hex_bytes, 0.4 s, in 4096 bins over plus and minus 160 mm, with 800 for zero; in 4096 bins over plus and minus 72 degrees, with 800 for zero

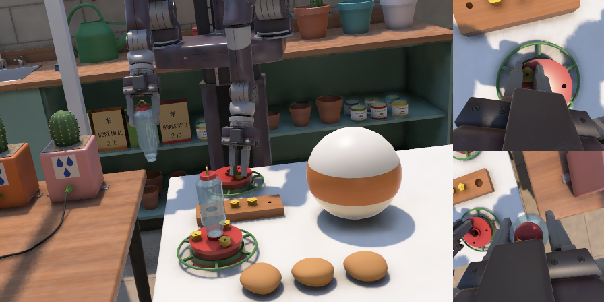R -267 386 1355, -2 89 -45, -100 0 5, 56. L -25 552 1327, -16 90 -40, -94 -1 35, 21. Camera 616, -4 34 94, 99 11 0

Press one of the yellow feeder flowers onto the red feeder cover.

7FC7FE7FA80080080079F7FB7FF7FA7F88057FD9CB
